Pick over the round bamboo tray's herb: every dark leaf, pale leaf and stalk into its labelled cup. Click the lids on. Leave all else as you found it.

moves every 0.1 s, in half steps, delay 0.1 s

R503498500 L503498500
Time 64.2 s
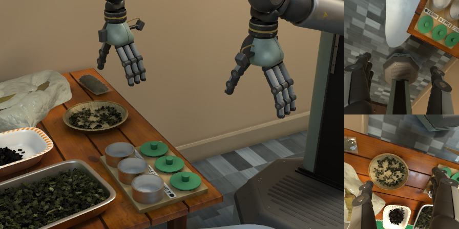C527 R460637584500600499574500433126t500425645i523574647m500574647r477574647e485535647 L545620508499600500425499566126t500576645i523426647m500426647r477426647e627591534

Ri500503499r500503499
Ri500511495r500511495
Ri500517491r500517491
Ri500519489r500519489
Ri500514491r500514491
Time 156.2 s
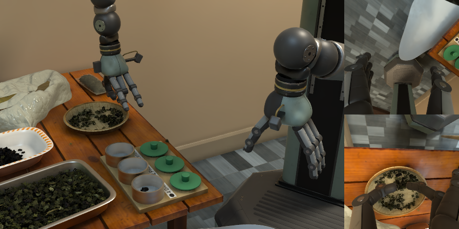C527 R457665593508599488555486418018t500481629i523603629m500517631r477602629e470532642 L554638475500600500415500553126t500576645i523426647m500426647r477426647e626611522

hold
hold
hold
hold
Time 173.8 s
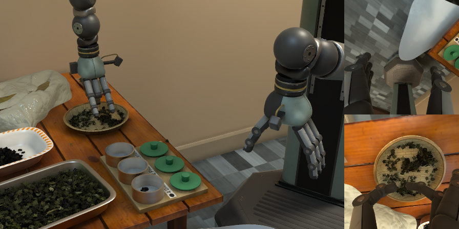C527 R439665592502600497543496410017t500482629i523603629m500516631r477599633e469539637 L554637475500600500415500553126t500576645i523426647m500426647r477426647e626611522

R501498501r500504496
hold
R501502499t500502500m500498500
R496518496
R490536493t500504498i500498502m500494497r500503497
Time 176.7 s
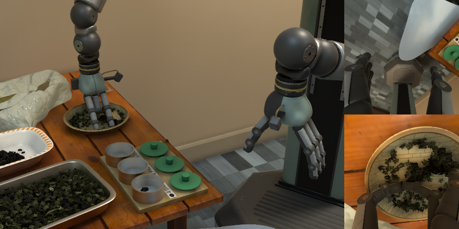C527 R439678593502600496543496410001t500490628i523598633m500509630r477598633e469548634 L554638475500600500415500553126t500576645i523426647m500426647r477426647e626611522

Ri500493505r500494505
R501498501r500493505
R501490501i500493505r500495503
R501478501i500493504
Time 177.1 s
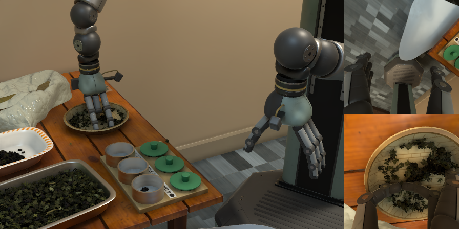C527 R439678593502600496543495410000t500490628i523594636m500507630r477595636e469548634 L554638475500600500415500553126t500576645i523426647m500426647r477426647e626611522

R501464501i500494504m500497499r500496502
R501444501i500496503r500494503
R503434500i500495502r500493504
R501452501t500502500i500498501r500494504
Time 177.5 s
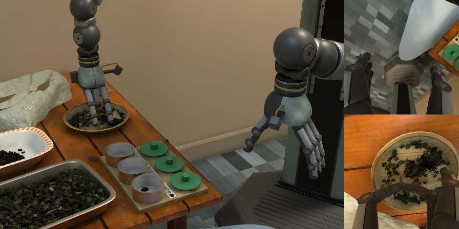C527 R439671593501600496543496410000t500491628i523587641m500505629r477589639e469542636 L554637475500600500415500553126t500576645i523426647m500426647r477426647e626611522

Ri500500499r500496502
Ri500498501
Rt500501500i500500499m500499500r500501499
R501502499i500502499r500504498
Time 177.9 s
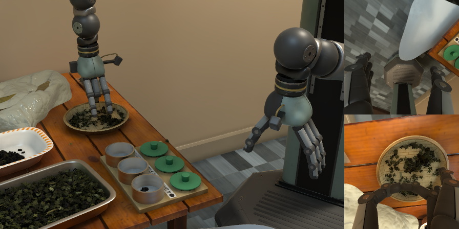C527 R439665593501600497543496410000t500491628i523585642m500505630r477582643e469538638 L554638475500600500415500553126t500576645i523426647m500426647r477426647e626611522

R499518499t500499500i500507496m500501500r500508496
R496536496t500497500i500511493m500504500r500514491
R496544496t500495500i500513491m500506500r500515490
R497540497i500512491r500512491
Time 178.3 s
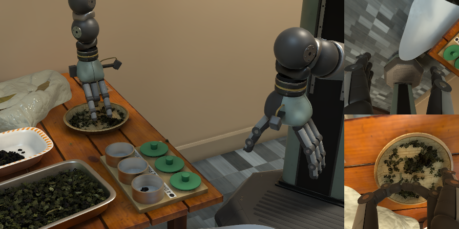C527 R439669592502600497543496410000t500490628i523589639m500507630r477590639e469542636 L554637475500600500415500553126t500576645i523426647m500426647r477426647e626611522

R501526499t500497501r500508494
R504514501i500506496
R504506504
R506506503
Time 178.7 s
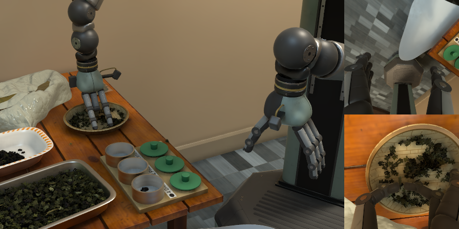C527 R438676592502600497543496410008t500486629i523601630m500512630r477602630e469547634 L554637475500600500415500553126t500576645i523426647m500426647r477426647e626611522

R506506500
R506504500r500502498e497502494
R504504501e497502494
R503504500e497504491
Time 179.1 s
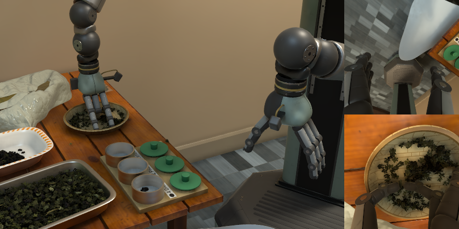C527 R439678592502600497543496410008t500486629i523603629m500512630r477601631e469548633 L554638475500600500415500553126t500576645i523426647m500426647r477426647e626611522

Re499506493
hold
Rt500499501
hold
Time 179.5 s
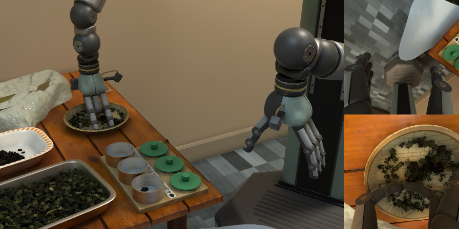C527 R439678592501600497543496410008t500487628i523603629m500512630r477601631e468548633 L554638475500600500415500553126t500576645i523426647m500426647r477426647e626611522

Rt500500501m500499500r500502498
Rt500503501m500496501
R504502501t500504501
Rm500495500
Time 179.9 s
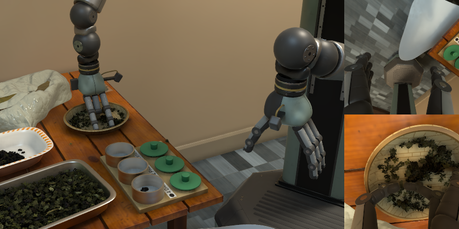C527 R439678592501600497543496410006t500487628i523603629m500511630r477601631e468548633 L554638475500600500415500553126t500576645i523426647m500426647r477426647e626611522

Rt500504501m500495500
Rt500499500m500498499r500502498
Rt500502499i500496503m500495497r500500499
Rt500503498i500494505m500493496r500497503
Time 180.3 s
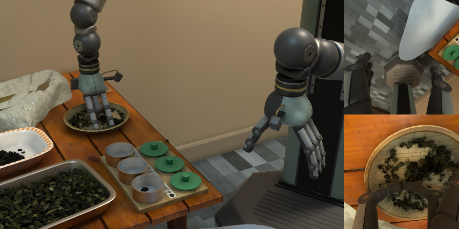C527 R439678592501600497543496410001t500490629i523603629m500509631r477600631e468547633 L554638475500600500415500553126t500576645i523426647m500426647r477426647e626611522

Ri500494505r500495504
Ri500494505r500495504
Rt500503499i500494505r500495504
Ri500493505m500494497r500495504
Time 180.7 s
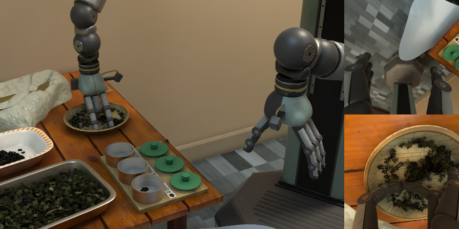C527 R439678592501600496543496410001t500490628i523597634m500508631r477597634e468547633 L554638475500600500415500553126t500576645i523426647m500426647r477426647e626611522

hold
Ri500493505
hold
hold
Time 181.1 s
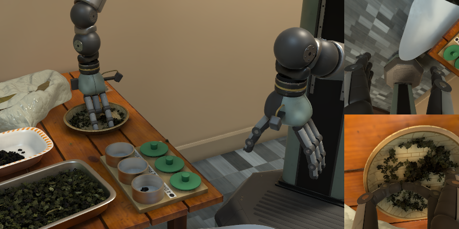C527 R439678592502600496543495410001t500490629i523594636m500508631r477595636e468547633 L554637475500600500415500553126t500576645i523426647m500426647r477426647e626611522

hold
hold
Ri500496503
hold
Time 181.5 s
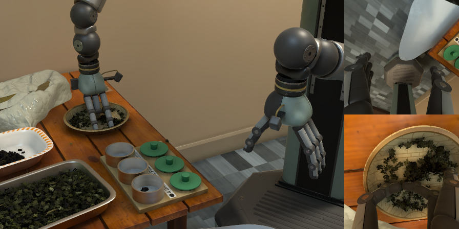C527 R439678592502600495543495410001t500490629i523593637m500508631r477594636e468547633 L554638475500600500415500553126t500576645i523426647m500426647r477426647e626611522

hold
Ri500498502r500497502
hold
hold
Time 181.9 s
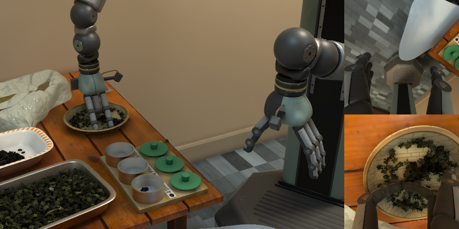C527 R439678592502600495543495410001t500490629i523593637m500508631r477594636e468547633 L554637475500600500415500553126t500576645i523426647m500426647r477426647e626611522

hold
Rr500496503
hold
hold
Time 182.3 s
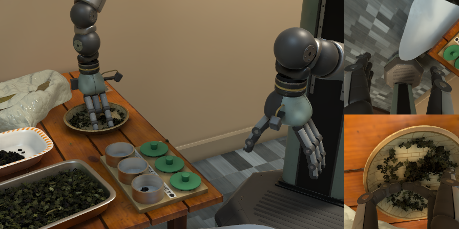C527 R439678592502600495543495410001t500490629i523593637m500508631r477594636e468547633 L554637475500600500415500553126t500576645i523426647m500426647r477426647e626611522

Rr500497502
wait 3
Rr500496503
hold
hold
Rr500497502
hold
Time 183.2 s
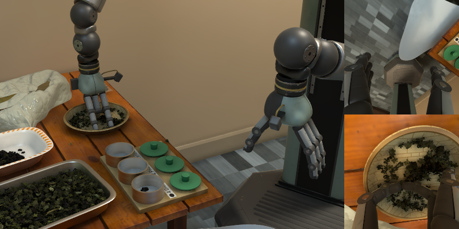C527 R439678592502600495543495410001t500490629i523593637m500508631r477594637e468547633 L554637475500600500415500553126t500576645i523426647m500426647r477426647e626611522

hold
hold
hold
hold
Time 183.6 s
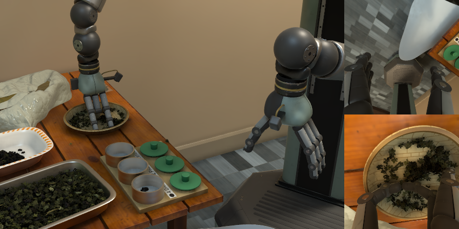C527 R439678592502600495543494410001t500490629i523593637m500508631r477593637e468547633 L554637475500600500415500553126t500576645i523426647m500426647r477426647e626611522

hold
hold
hold
hold
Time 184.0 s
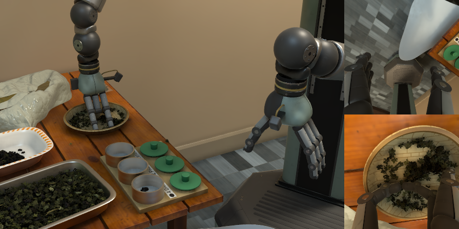C527 R439678592502600495543494410001t500490629i523593637m500508631r477593637e468547633 L554637475500600500415500553126t500576645i523426647m500426647r477426647e626611522

hold
hold
hold
hold
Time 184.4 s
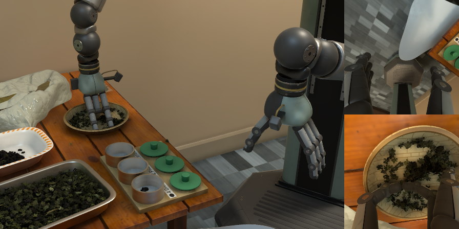C527 R439678592502600495543494410001t500490629i523593637m500508631r477593637e468547633 L554637475500600500415500553126t500576645i523426647m500426647r477426647e626611522

hold
hold
hold
hold
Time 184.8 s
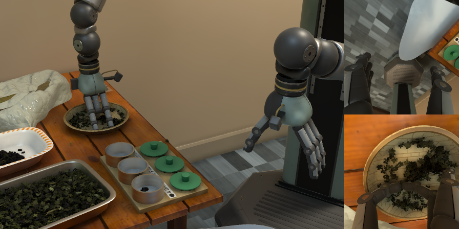C527 R439678592502600495543494410001t500490629i523593637m500508631r477593637e468547633 L554637475500600500415500553126t500576645i523426647m500426647r477426647e626611522

hold
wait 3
R501504504499500499500
R501502504493500496500
hold
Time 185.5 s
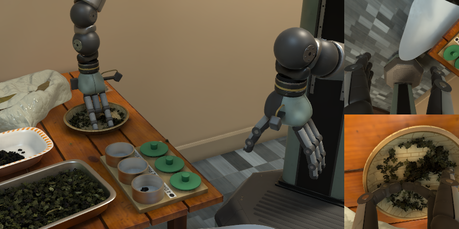C527 R439678592503600493543492410001t500490628i523591638m500508631r477591639e468547633 L554638475500600500415500553126t500576645i523426647m500426647r477426647e626611522

R501500504500500500500
R503496503
R503490503
R503478503
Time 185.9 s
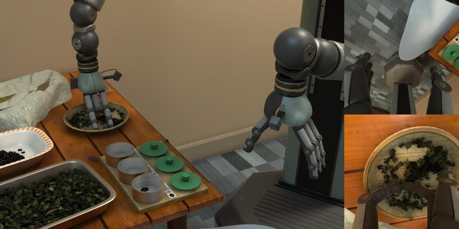C527 R439677592504600491543490410000t500491628i523590640m500506630r477588640e469546634 L554638475500600500415500553126t500576645i523426647m500426647r477426647e626611522

R501466501m500496498
R501446501
R501436501t500502499
R501454501
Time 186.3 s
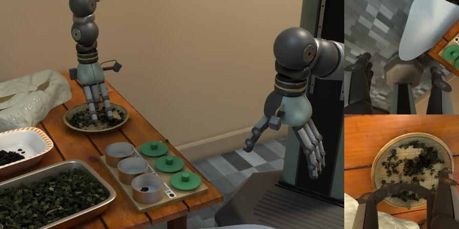C527 R439669593504600492543491410000t500491628i523590640m500505629r477588641e469541637 L554637475500600500415500553126t500576645i523426647m500426647r477426647e626611522

hold
hold
Rt500501500i500503498m500498500r500504497
Ri500504497r500506496
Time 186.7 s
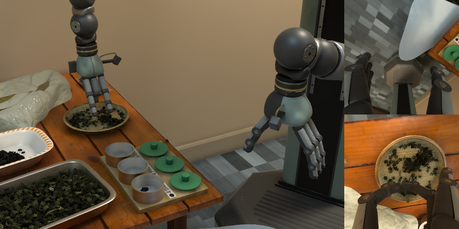C527 R439665593504600492543491410000t500491628i523590640m500505629r477588641e469537639 L554638475500600500415500553126t500576645i523426647m500426647r477426647e626611522

Ri500505496m500498499r500507495
hold
Ri500504497
R501498499r500503497
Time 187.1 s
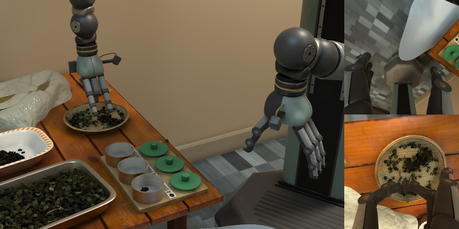C527 R439665593504600492543491410000t500491628i523591639m500506630r477593637e469537639 L554637475500600500415500553126t500576645i523426647m500426647r477426647e626611522

R499498484497506500500t500500499m500499499r500504497
R496496465496514499500t500497500i500504497m500504500r500508494
R493496456494518497500t500494500i500510492m500508500
R493498462496518499500t500494501r500504496
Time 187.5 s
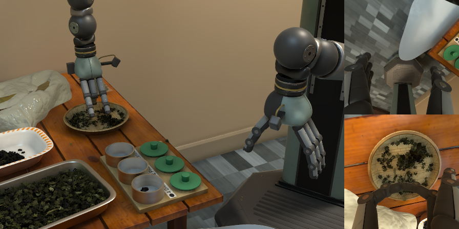C527 R438665587505599489537488408000t500490628i523594637m500507630r477596635e469539638 L554637475500600500415500553126t500576645i523426647m500426647r477426647e626611522

R496498476497512500500i500507494r500504497
Rr500504496
Ri500502498r500504497
Rr500504496
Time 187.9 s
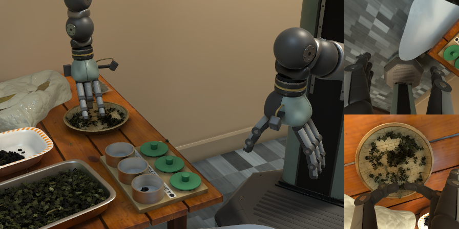C527 R437665583504599487530486406011t500485629i523601630m500513630r477598633e468541636 L554637475500600500415500553126t500576645i523426647m500426647r477426647e626611522

Rt500502500m500499500r500504496
R506514503500506500500r500503497
R511532506500512500500t500505498i500501499m500494497r500499500
R513542504500510500500t500502500i500502498m500498500r500501499
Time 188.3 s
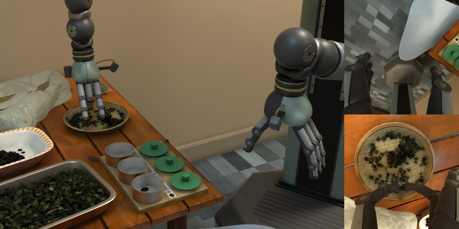C527 R438667584504599487527486405009t500486629i523600631m500513630r477602630e468541636 L554638475500600500415500553126t500576645i523426647m500426647r477426647e626611522

R508540503499506501500t500503498i500502498m500496498r500500501
R504528501t500499501i500503497m500502502r500502499
R501516501i500504496m500501502
R497508500500500500500t500499501
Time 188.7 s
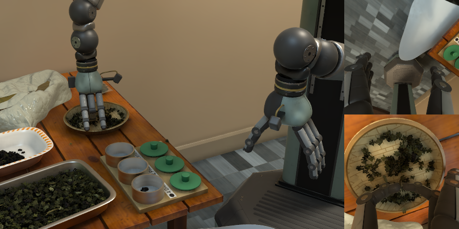C527 R439675584503599486524486404004t500488628i523599632m500510629r477602629e468546634 L554638475500600500415500553126t500576645i523426647m500426647r477426647e626611522

R497506500
R499504499
R497504500
R497504500
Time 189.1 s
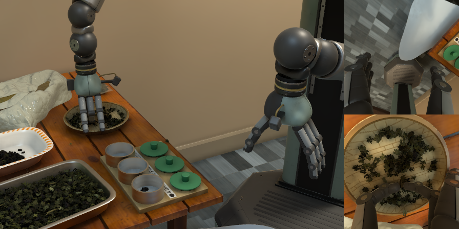C527 R438677584504599486523486404006t500487629i523599632m500511631r477602629e468548633 L554638475500600500415500553126t500576645i523426647m500426647r477426647e626611522

R497504500i500502498
R500504500i500502498
Ri500503498
Ri500503497
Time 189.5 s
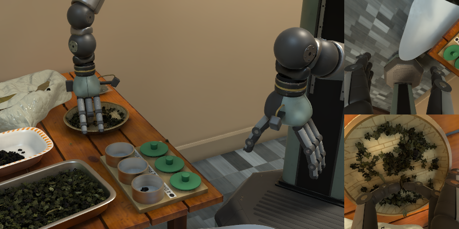C527 R437677584503599486523486404005t500488628i523600631m500511631r477602629e468549632 L554638475500600500415500553126t500576645i523426647m500426647r477426647e626611522

Ri500503497
hold
R501498501t500502501i500501500m500496500
R503496503t500504501m500494500
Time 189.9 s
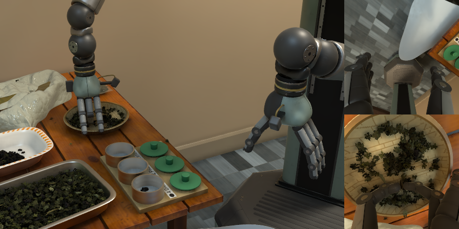C527 R437678584503599486523486404005t500488628i523603628m500511631r477602629e468549632 L554638475500600500415500553126t500576645i523426647m500426647r477426647e626611522

Ri500499501
R501500501t500504500m500494499
R501502501t500500499m500497498
Rt500501499i500498501m500495497r500498502
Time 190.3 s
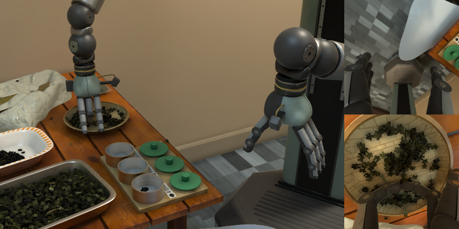C527 R437677584503599486523486404000t500491629i523602630m500507632r477602629e468549632 L554637475500600500415500553126t500576645i523426647m500426647r477426647e626611522

R503504500t500502499i500497503r500496503
Rt500502499i500496503r500495504
Ri500496504r500496503
R501500501r500495504
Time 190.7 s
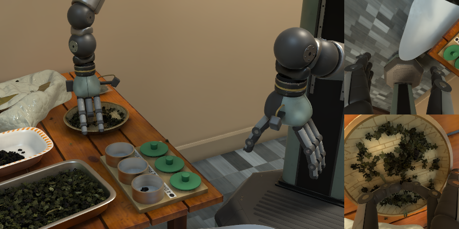C527 R437677584503599486523486404000t500490629i523601631m500507631r477598633e468549632 L554638475500600500415500553126t500576645i523426647m500426647r477426647e626611522

R501498501i500494505r500494504
R501492501
R503482503
R503470503
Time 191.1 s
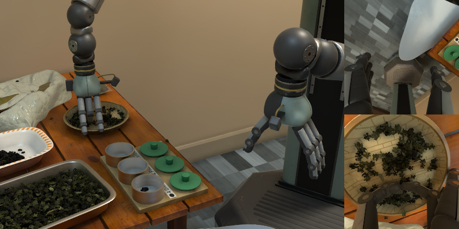C527 R437677584504599486523486404000t500490629i523598633m500507631r477592637e468549632 L554638475500600500415500553126t500576645i523426647m500426647r477426647e626611522

R503454500
R501440499
R500444500i500498501r500499501
R503472500
